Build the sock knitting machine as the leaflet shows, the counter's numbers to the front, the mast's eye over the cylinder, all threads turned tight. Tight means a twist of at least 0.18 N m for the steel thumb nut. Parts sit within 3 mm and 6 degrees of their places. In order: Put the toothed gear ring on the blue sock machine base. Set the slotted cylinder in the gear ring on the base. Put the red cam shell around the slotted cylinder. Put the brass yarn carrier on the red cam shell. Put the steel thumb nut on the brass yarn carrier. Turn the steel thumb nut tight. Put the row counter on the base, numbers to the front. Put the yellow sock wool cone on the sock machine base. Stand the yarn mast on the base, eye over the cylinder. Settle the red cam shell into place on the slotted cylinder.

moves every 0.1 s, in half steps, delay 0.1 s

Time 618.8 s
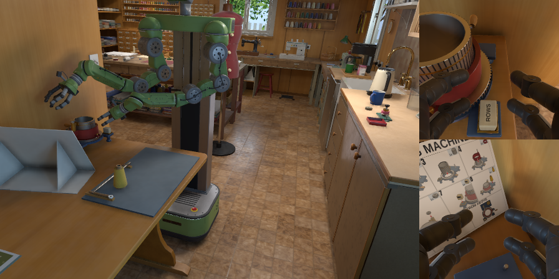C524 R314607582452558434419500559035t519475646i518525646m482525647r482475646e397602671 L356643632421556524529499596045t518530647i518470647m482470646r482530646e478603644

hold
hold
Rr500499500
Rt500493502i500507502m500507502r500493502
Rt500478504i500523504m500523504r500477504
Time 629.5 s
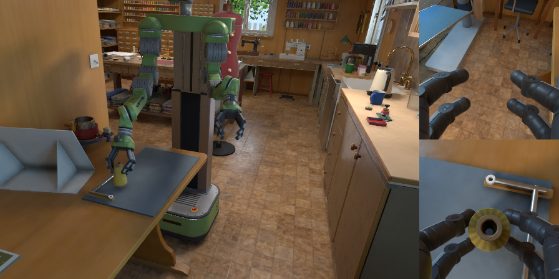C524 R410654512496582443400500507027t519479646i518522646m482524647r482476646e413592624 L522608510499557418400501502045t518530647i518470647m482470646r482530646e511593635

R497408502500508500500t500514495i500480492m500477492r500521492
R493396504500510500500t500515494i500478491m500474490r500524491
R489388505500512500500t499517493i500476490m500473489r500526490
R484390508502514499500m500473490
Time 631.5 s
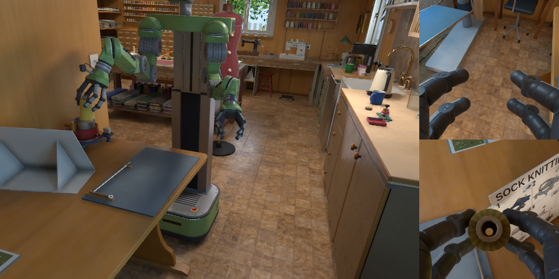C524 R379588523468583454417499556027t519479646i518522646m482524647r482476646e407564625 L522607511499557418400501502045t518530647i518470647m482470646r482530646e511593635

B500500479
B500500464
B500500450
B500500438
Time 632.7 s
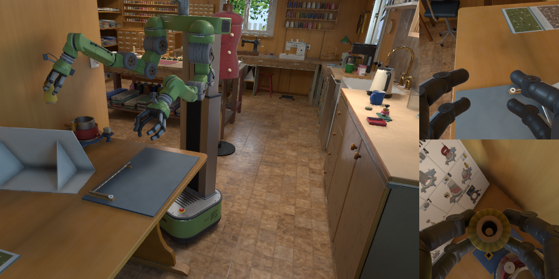C524 R314588580451583473451499587027t519480646i518522646m482524647r482476646e385564657 L436607505462557427412501547045t518530647i518470647m482470646r482530646e483593622

B500500478
hold
hold
hold
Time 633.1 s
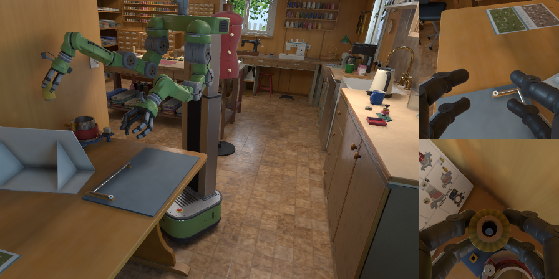C524 R308588589449583476456499590027t519480646i518522646m482524647r482476646e383564663 L426607507458557430414501552045t518530647i518470647m482470646r482530646e478593621

hold
hold
hold
R501526504
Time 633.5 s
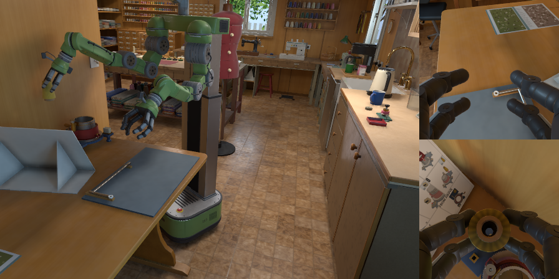C524 R309588589449583476456499590027t519480646i518522646m482524647r482476646e383564663 L426607507458557430414501551045t518530647i518470647m482470646r482530646e478593621

R501554504
R501584504
R501594504
R502602506
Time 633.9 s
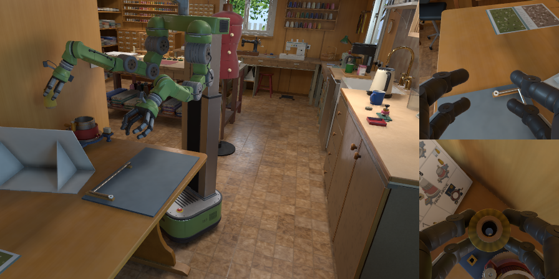C524 R308601589449583476456499590027t519479646i518522646m482524647r482476646e384569664 L426607507458557430414501551045t518530647i518470647m482470646r482530646e478593621

R502600506
R502598506
R501590504
R501570504
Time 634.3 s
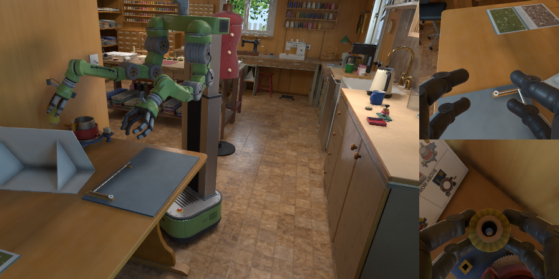C524 R308622589449583476456499590027t519479646i518522646m482524647r482476646e385579666 L426607507458557430414501551045t518530647i518470647m482470646r482530646e478593621

R501550504
R502526503
hold
hold
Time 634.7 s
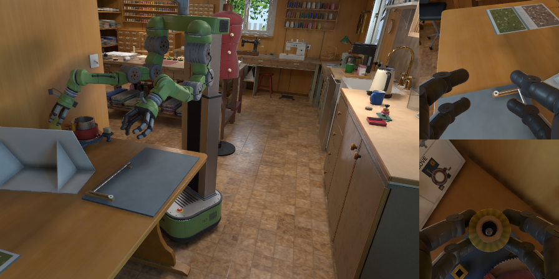C524 R308631590449583476456499590027t519480646i518522646m482524647r482476646e386584667 L426607507458557430414501551045t518530647i518470647m482470646r482530646e478593621

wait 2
R498506501501500497500
R496514501501502494500
R497516502502502496500
R499512503
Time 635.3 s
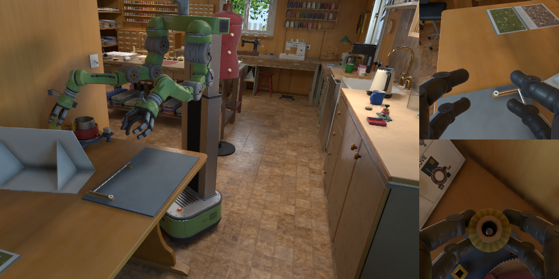C524 R308632590451584477456499590027t519479646i518522646m482524647r482476646e385584667 L426607507458557430414501551045t518530647i518470647m482470646r482530646e478593621

R502514503
R501516502
R499524503
R499532503
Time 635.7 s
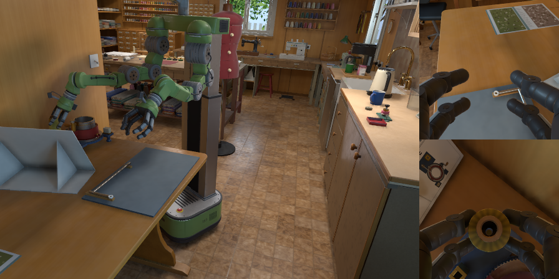C524 R308636589451584477457499590027t519480646i518522646m482524647r482476646e385585666 L426607507458557430414501551045t518530647i518470647m482470646r482530646e478593621

R501536504
R499536503
R499530503
R499524503
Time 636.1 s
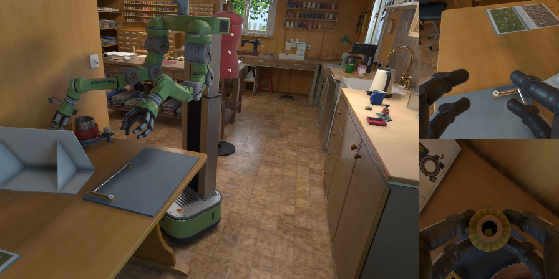C524 R308643589451584477457499590027t519479646i518522646m482524647r482476646e385587666 L426607507458557430414501551045t518530647i518470647m482470646r482530646e478593621

R499518503
R499514503
R499508503
hold
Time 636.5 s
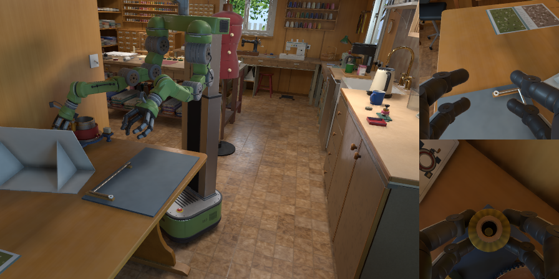C524 R308647589451584477457499590027t519479646i518522646m482524647r482476646e384589666 L426607507458557430414501551045t518530647i518470647m482470646r482530646e478593621

hold
Rt500508498i500488496m500486496r500514496
Rt500501500i500499500m500499500r500501500
Rt500499500i500501500m500501500r500499500
Rt500499500i500501500m500502500r500499500
Rt500498500i500502500m500502500r500498500
Rt500498500i500502500m500503500r500498500
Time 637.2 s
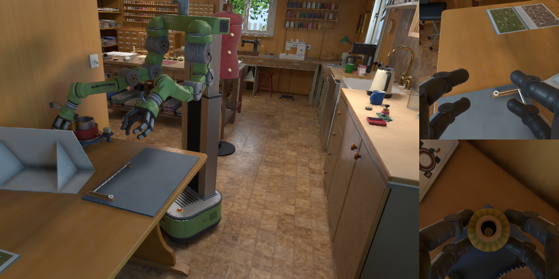C524 R308648589451584477457499590031t519477647i518524646m482526647r482473647e384589666 L426607507458557430414501551045t518530647i518470647m482470646r482530646e478593621

Rt500490500i500509500m500509500r500491500
Rt499485499i500513500m500512499r500485499
Rt499488500m500509500r500488500
Ri500507500r500496500
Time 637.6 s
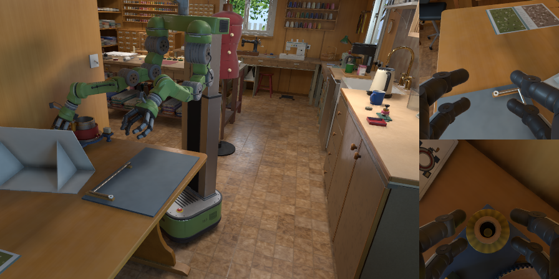C524 R308648590451584477457499590053t519465646i518533646m482535647r482463646e384589666 L426607507458557430414501552045t518530647i518470647m482470646r482530646e478593621

hold
hold
R501488502
R501470502
R501450502
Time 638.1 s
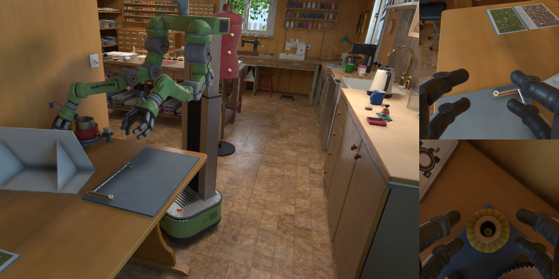C524 R308647590451584477457499590060t518462647i518538646m482538647r482461647e384589666 L426607507458557430414501551045t518530647i518470647m482470646r482530646e478593621

R502436503
R502434503
R501440502
R499456503
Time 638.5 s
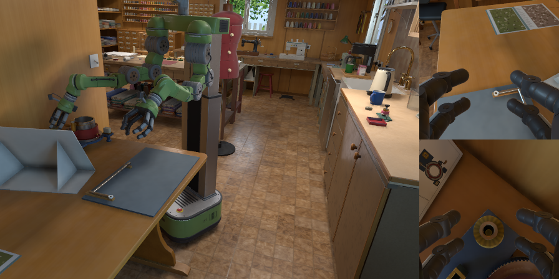C524 R308636590451584477456499590060t518462647i518538646m482538647r482462647e385585666 L426607507458557430414501551045t518530647i518470647m482470646r482530646e478593621

R499478503
hold
hold
hold
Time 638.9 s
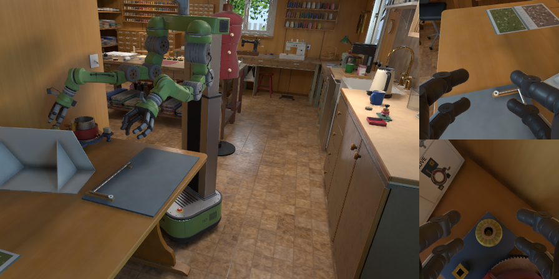C524 R308630590451584477456499590060t518462647i518538646m482538647r482462647e385583666 L426607507458557430414501551045t518530647i518470647m482470646r482530646e478593621

Rt500499500i500502500m500502500r500499500
Rt500490502i500511502m500511502r500490502
Rt500479503i500524503m500523502r500477502
Rt500469500i500531500m500530500r500469500
Rt500478499i500525498m500525498r500474498
Rt500484497m500515497
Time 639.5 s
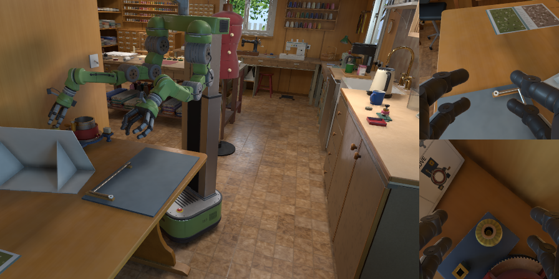C524 R308630590451584477457499590103t518441649i518560649m482559649r482441649e385583666 L426607507458557430414501551045t518530647i518470647m482470646r482530646e478593621

hold
hold
Rt501500500
R501486502t500510500i500495500m500494500r500506500
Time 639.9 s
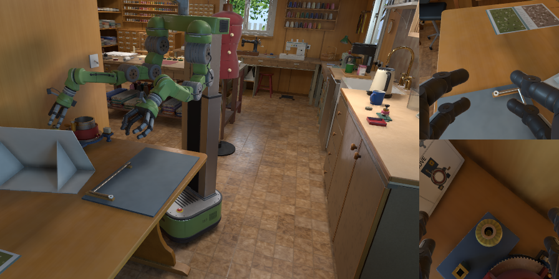C524 R308630590451584477457499590126t518425647i518573647m482574647r482426647e385583666 L426607507458557430414501551045t518530647i518470647m482470646r482530646e478593621

R501464502t500513500i500489500m500489500r500511500
R501438502t500511500i500489500m500488500r500511500
R501418502t500508499i500490499m500489499r500510499
R499410503t500506500i500490500m500489500r500510500
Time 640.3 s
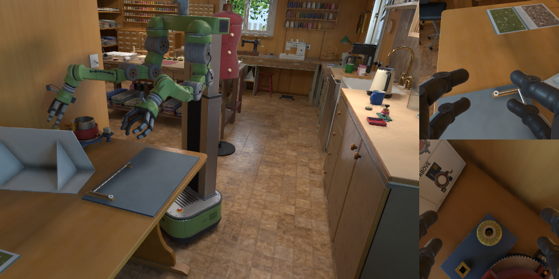C524 R308624589451584477457499590110t518437647i518563647m482563647r482436647e384580666 L426607507458557430414501551045t518530647i518470647m482470646r482530646e478593621

R501416504t500505500i500489500m500488500r500510500
R501430504t500505500i500489500m500487500r500511500
R501446502t500507500i500489499m500488497r500511500
R501464502t500508500i500489494m500488491r500511496
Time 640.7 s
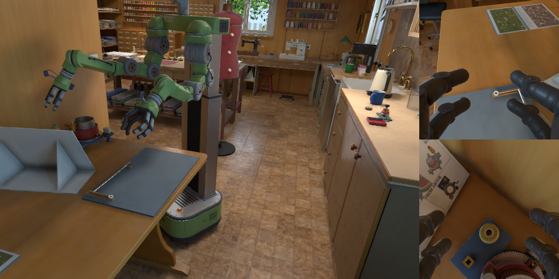C524 R308607590451584477456499590091t518444647i518551647m482549647r482448647e384572665 L426607507458557430414501551045t518530647i518470647m482470646r482530646e478593621

R501482502t500508500i500488489m500487485r500511490
Rt500508498i500488486m500489488r500512485
Rt500509494i500489489m500490492r500511487
R501500504t500509491i500490494m500490498r500511493
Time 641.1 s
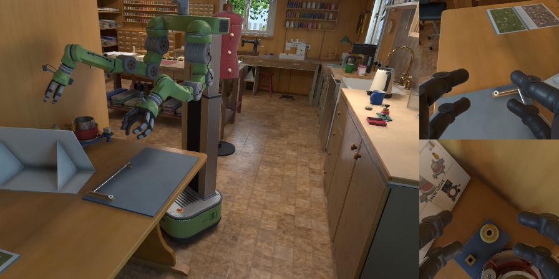C524 R308603589451584477457499590065t518454646i518535637m482532633r482464638e383570664 L426607507458557430414501551045t518530647i518470647m482470646r482530646e478593621

Rt500510488i500490498m500490499r500510498
Rt500511490i500489500m500495500r500511500
Rt500509493i500495500m500495500r500505500
Rt500507497i500495500m500496500r500505500 B500500501
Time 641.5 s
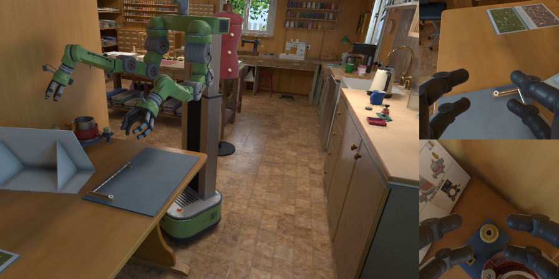C524 R308603590451584477457499590039t518468634i518523631m482522631r482477631e383570664 L426607507458557430414501551045t518530647i518470647m482470646r482530646e478593621

Rt500507499 B500500506
Rt500506500 B500500513
Rt500505500 B500500522
Rt500505500 B500500531
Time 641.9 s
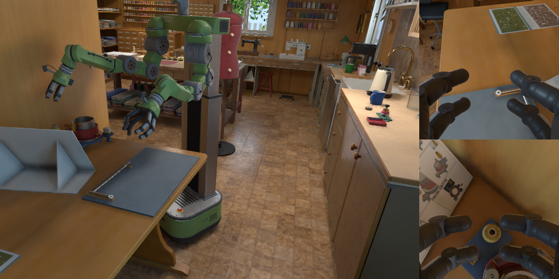C524 R309603587451584476455499589025t518477631i518518631m482518631r482481631e384570663 L429607506459557429413501550045t518530647i518470647m482470646r482530646e479593621

Rt500502499i500496498m500496498r500504498 B500500539
Rt500501500i500501500m500500499r500501500 B500500547
Rt500501500i500501500m500501500 B500500554
Rm500502501r500498501 B500500560
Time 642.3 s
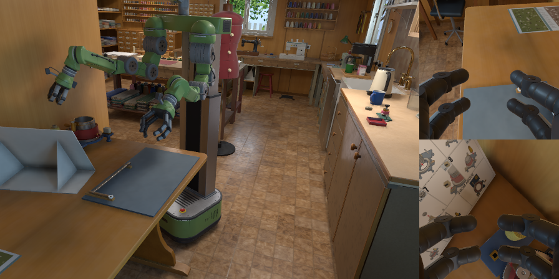C524 R321603571454584471446499584019t518481630i518516630m482516630r482484630e387570654 L449607503467557425409501541045t518530647i518470647m482470646r482530646e486593623

Rr500499500 B500500566
B500501572
B500501577
B500500580
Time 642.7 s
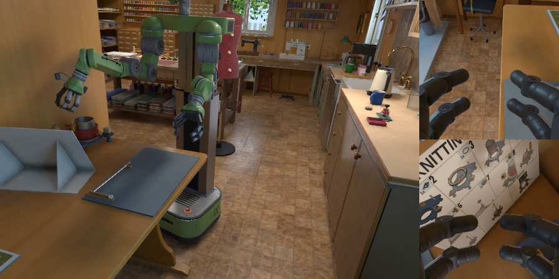C524 R345603546460584463431499573020t518482631i518518630m482518630r482482631e395570640 L484607503481557420403501523045t518530647i518470647m482470646r482530646e499593627

B500500584
B500500586
B500500587
B500500588
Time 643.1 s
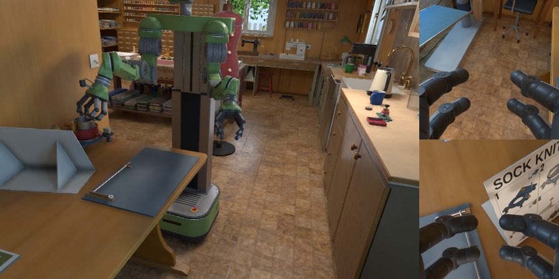C524 R383603521470584455416499554020t518482631i518518630m482518630r482482631e409570624 L527607512501557418400501500045t518530647i518470647m482470646r482530646e512593636

B500501589
B500501588
B500500585
B500500582
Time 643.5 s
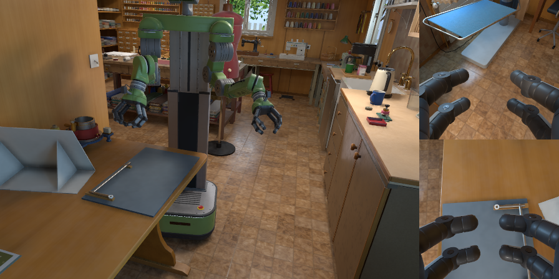C524 R428603505482584449405499532020t518482631i518518630m482518630r482482631e427570611 L570607532521557421403501475045t518530647i518470647m482470646r482530646e524593649

B500500579
B500500575
B500500569
B500500563
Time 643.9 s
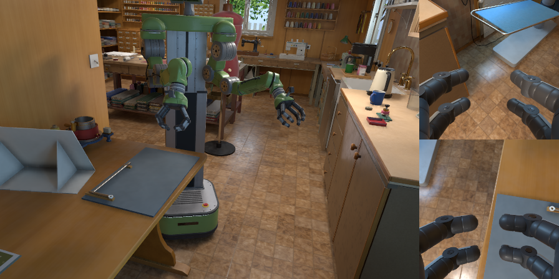C524 R470603501494584446400499509020t518482631i518518630m482518630r482482631e446570604 L603607560538557428412500453045t518530647i518470647m482470646r482530646e532593663

B500500558
B500500551
B500501543
B500500535
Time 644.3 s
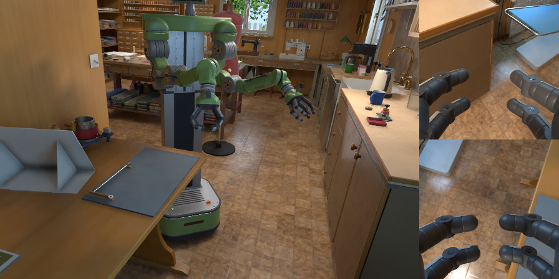C524 R502603504503584446400499493020t518482631i518518630m482518630r482482631e460570602 L623608584550557435421500439045t518530647i518470647m482470646r482530646e535593674

B500500527
B500500519
B500500510
hold
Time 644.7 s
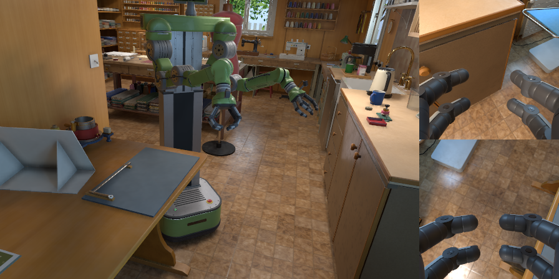C524 R517603508507584446401499484020t518482631i518518630m482518630r482482631e468570602 L631607598555557440426500433045t518530647i518470647m482470646r482530646e537593680

hold
hold
R469510494503504501500
R441522487507506500500e477516487 Le502498499
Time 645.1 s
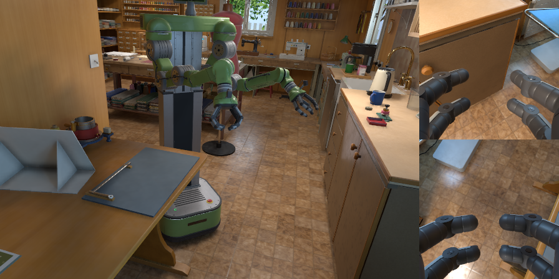C524 R518603508508584447401499484020t518482631i518518630m482518630r482482631e468570602 L631607599556557440426501432045t518530647i518470647m482470646r482530646e536593680

R412532479510508501500e466526482 Le502496499
R399534478513510501500e461522481
R392534478513510501500
R391530481513510501500
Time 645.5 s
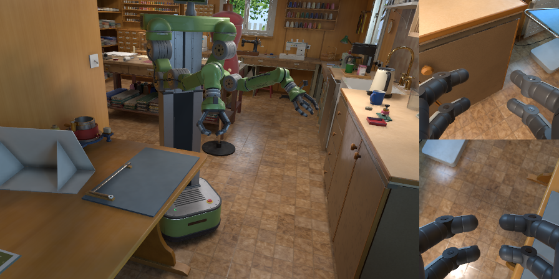C524 R503609504504587452401499489020t518482631i518518630m482518630r482482631e462574599 L631607598556557440426501432045t518530647i518470647m482470646r482530646e536593680

R390528487513510501500
R388526491513510501500
R387526493510510501500
R389526495510510501500
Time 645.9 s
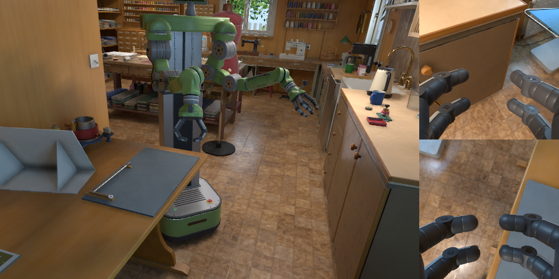C524 R480615501501591460400499496020t518482631i518518630m482518630r482482631e452575597 L631607598556557440426501432045t518530647i518470647m482470646r482530646e536593680

R389526499512508499500
R389526502513508501500
R389528507513510501500
R391528510512510499500
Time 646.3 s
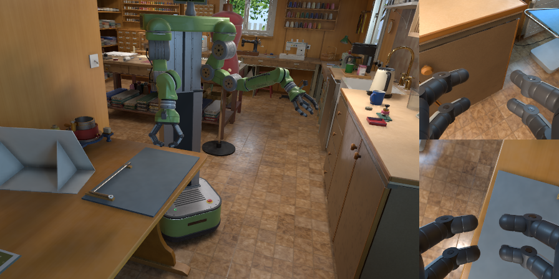C524 R457621500499594467400500502020t518482631i518518630m482518630r482482631e443577596 L631607598556557440426501432045t518530647i518470647m482470646r482530646e536593680

R391528513512510499500
R390530516512510499500
R393532516512510499500
R395536519512510499500e457514490 Le500500500
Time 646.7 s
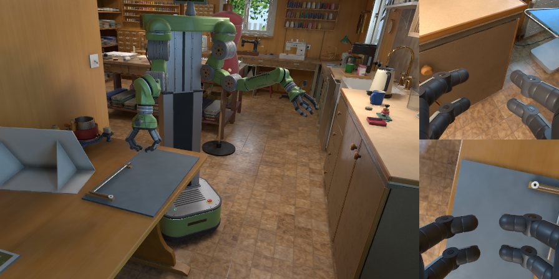C524 R435627503498597475400500509020t518482631i518518630m482518630r482482631e433577595 L631607598556557440426501432045t518530647i518470647m482470646r482530646e536593680

R397542523513510498500e457526490 Le502498499
R400548523513512498500e458524487
R406556524513512498500e460514486
R413564524515512497500e460510483 Le502502499
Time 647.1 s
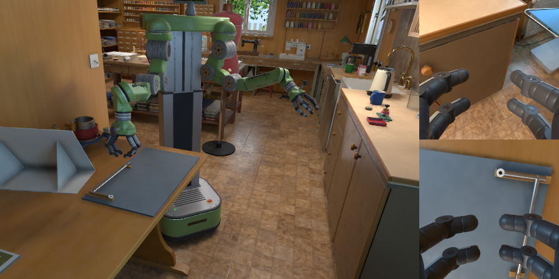C524 R414636507498599485401500516020t518482631i518518630m482518630r482482631e424581593 L631607598556557440426501432045t518530647i518470647m482470646r482530646e536593680

R428574522515512497500e464518478 Le502496499
R445578518515512497500e471524474 Le503496501
R467572512512512499500
R484554506507508500500
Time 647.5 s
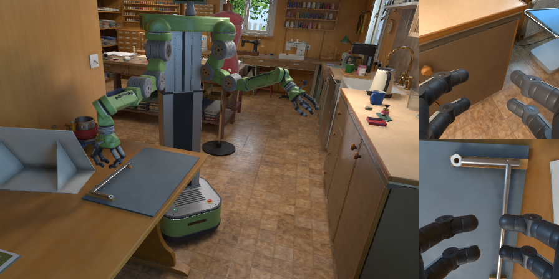C524 R398651511500600496403500525020t518482631i518518630m482518630r482482631e417584589 L631607598556557440426501432045t518530647i518470647m482470646r482530646e536593680

R497530502503504501500
R499508503500502500500
R502498503
hold
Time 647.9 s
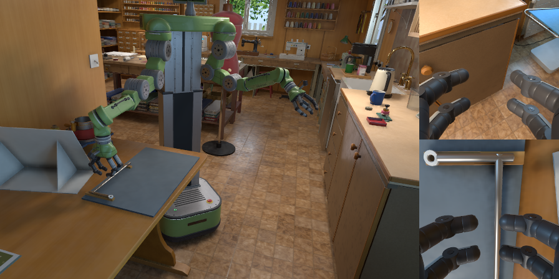C524 R396659511500600500404500529020t518482631i518518630m482518630r482482631e415585586 L631607598556557440426501432045t518530647i518470647m482470646r482530646e536593680

hold
hold
R504498502
R507498503
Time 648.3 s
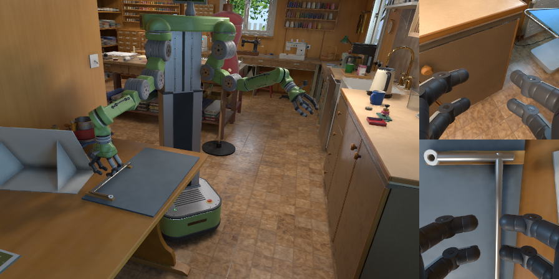C524 R396659511500600500404500529020t518482631i518518630m482518630r482482631e415585586 L631607598556557440426501432045t518530647i518470647m482470646r482530646e536593680

hold
hold
hold
R492512506500502500500
R483526511
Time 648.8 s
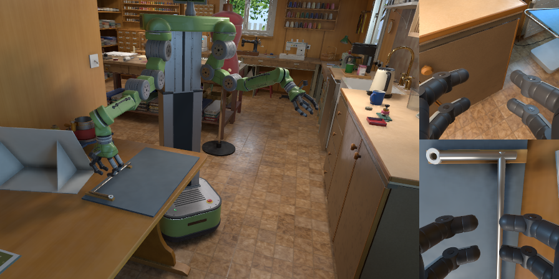C524 R397659512500600500404500529020t518482631i518518630m482518630r482482631e415585586 L631607598556557440426501432045t518530647i518470647m482470646r482530646e536593680

R482540512500502500500
R487542509500502500500
R492538506
R498530504
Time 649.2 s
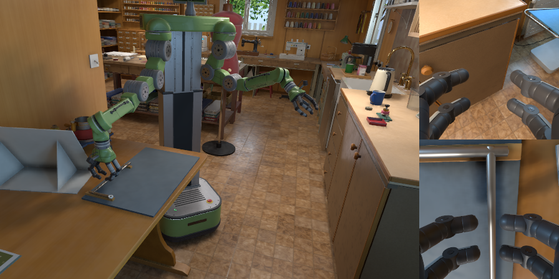C524 R394667513500600501405500530020t518482631i518518630m482518630r482482631e414588586 L631607598556557440426501432045t518530647i518470647m482470646r482530646e536593680

R499524503
R502518503
hold
hold
